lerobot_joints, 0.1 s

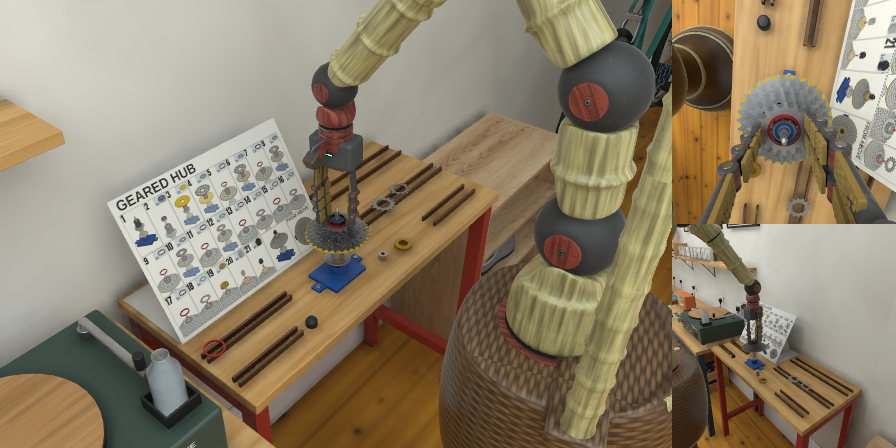R joints 16 4 28 108 -1 40 81, 480 -131 161, -1 0 -100, 99 -11 -1, 50. Torso joints 213. Base. Camera 55 821 919, 33 -73 -60, -91 -41 -1
{"j1.pos": 16.1, "j2.pos": 4.3, "j3.pos": 28.2, "j4.pos": 108.1, "j5.pos": -0.6, "j6.pos": 39.6, "j7.pos": 80.5, "grip.pos": 38, "t1.pos": 213.5, "forward.pos": 0.0, "left.pos": 0.0, "turn_left.pos": 0.0}

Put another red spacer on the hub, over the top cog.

{"j1.pos": 16.2, "j2.pos": 3.2, "j3.pos": 27.2, "j4.pos": 108.1, "j5.pos": -0.6, "j6.pos": 41.6, "j7.pos": 80.4, "grip.pos": 38, "t1.pos": 213.5, "forward.pos": 0.1, "left.pos": 0.0, "turn_left.pos": 0.0}
